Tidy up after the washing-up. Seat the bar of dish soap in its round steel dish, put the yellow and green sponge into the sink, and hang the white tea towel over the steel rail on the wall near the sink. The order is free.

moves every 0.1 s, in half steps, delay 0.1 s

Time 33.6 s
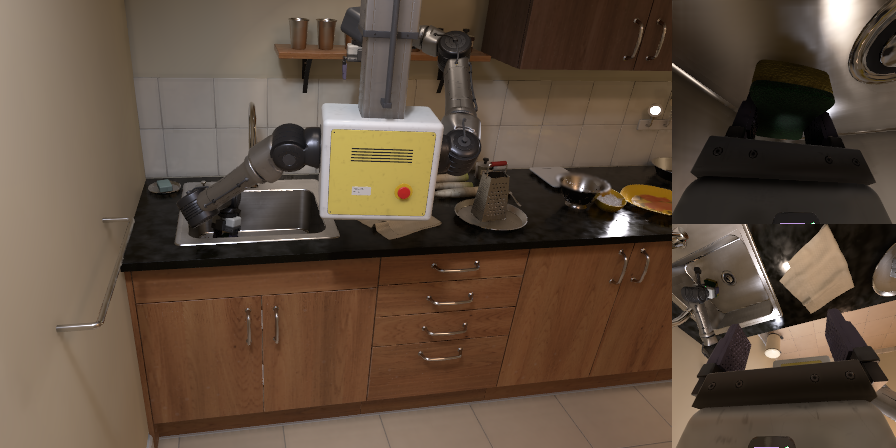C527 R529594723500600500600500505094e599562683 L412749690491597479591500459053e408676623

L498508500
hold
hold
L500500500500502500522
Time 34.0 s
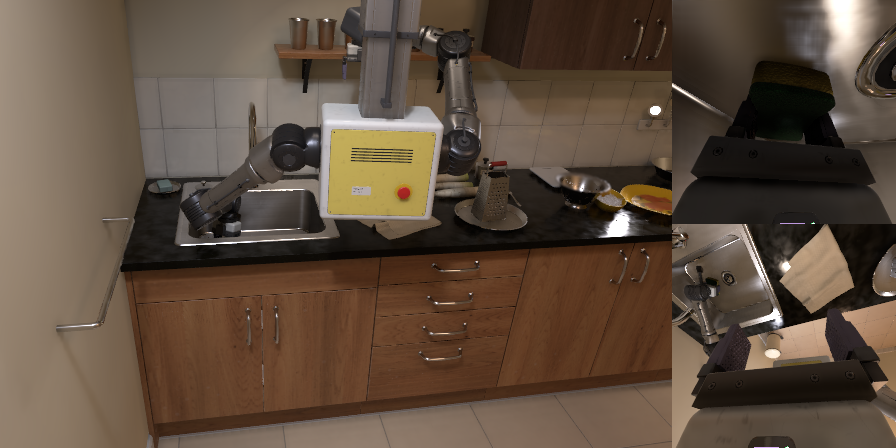C527 R529594723500600500600500505094e599562683 L411750690490597479591500459053e409677623

hold
hold
hold
hold
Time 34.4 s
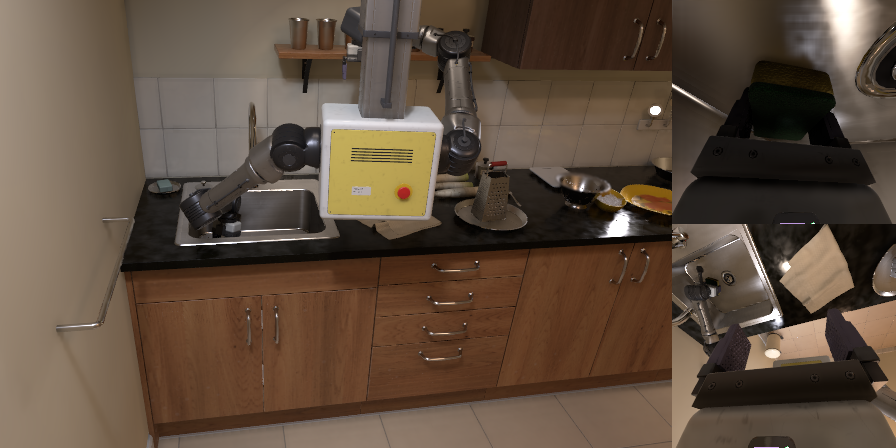C527 R529594723500600500600500505094e599562683 L411750690490597480591500458075e409677623

hold
L500494500
L500470500
L500444500
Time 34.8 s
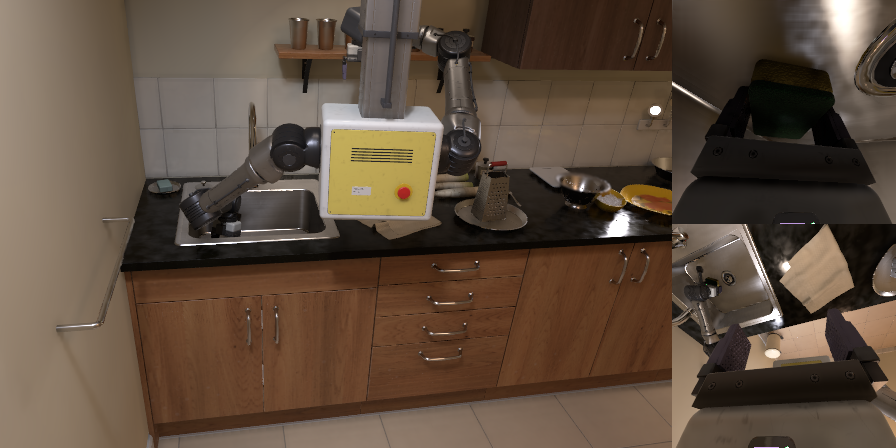C527 R529594723500600500600500505094e599562683 L412748690490597480591500458075e408676622

L498420500
L500404500
L500396502
L500396500
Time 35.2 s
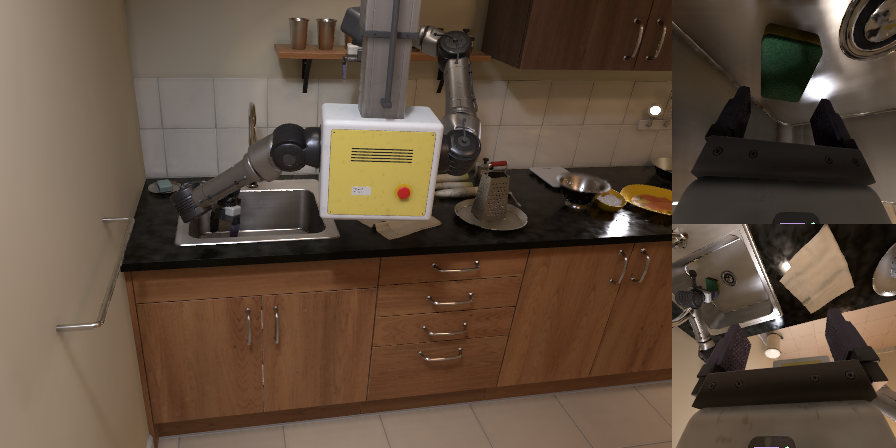C527 R529594723500600500600500505094e599562683 L411725690490597480591500458075e401668620

L500396494500498498500
L501398486
L502404468
L507414448
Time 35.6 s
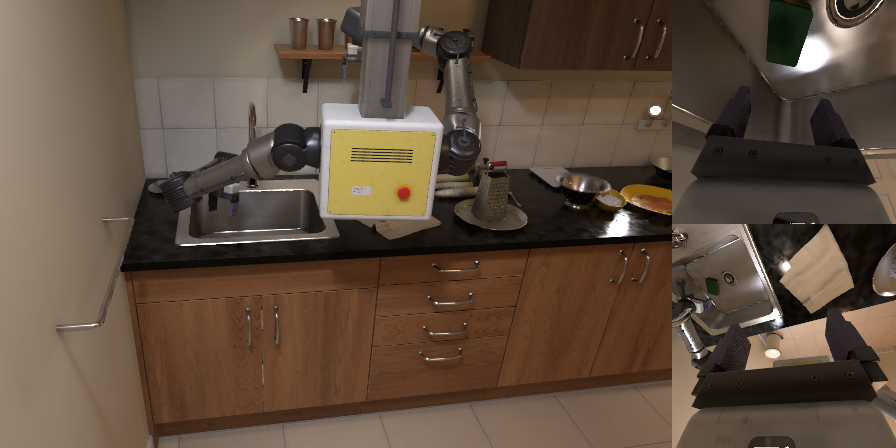C527 R529594723500600500600500505094e599562683 L412706686491598480591500458075e394657617

L509436424
L512456411
L512476413
L511490423
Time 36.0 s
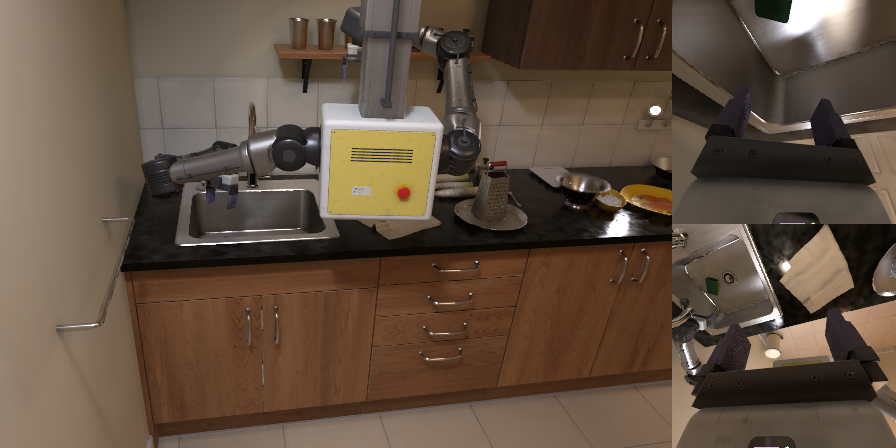C527 R529594723500600500600500505094e599562683 L414695667491598480591500458075e386637605

L510498433
L510500443
L507500458
L503500480
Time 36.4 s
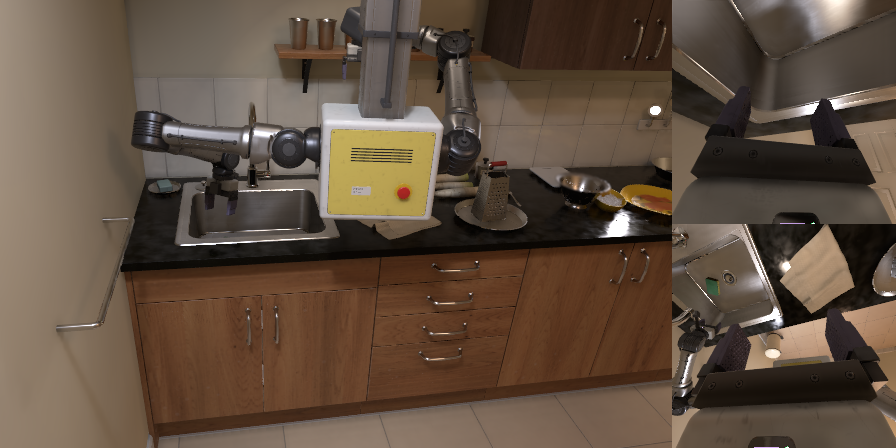C527 R529594723500600500600500505094e599562683 L416695657491598480591500458075e384607607

L500500494
L498500500500500500500
hold
L500500500 B500497499
